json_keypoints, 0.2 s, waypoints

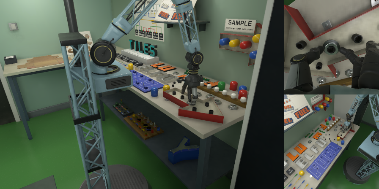R 565 -128 53, 0 0 -100, 34 94 0, 50, tips 0 -38 176, 30 111 168, 0 35 178, -30 111 168. Camera -162 -1074 630, 34 84 -42, 92 -39 -4
{"arm": {"points": [565.1, -127.8, 173.0, 553.2, -160.7, 53.0, 577.2, -95.0, 53.0], "thumb": [0.0, -37.8, 175.8], "index": [30.3, 110.7, 168.2], "middle": [0.0, 35.4, 178.4], "ring": [-30.3, 110.7, 168.2]}}

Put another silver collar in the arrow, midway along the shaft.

{"arm": {"points": [569.8, -123.4, 185.8, 558.0, -156.3, 65.8, 581.9, -90.6, 65.8], "thumb": [0.0, -37.5, 175.8], "index": [30.3, 120.7, 160.2], "middle": [0.0, 35.7, 178.4], "ring": [-30.3, 120.7, 160.2]}}
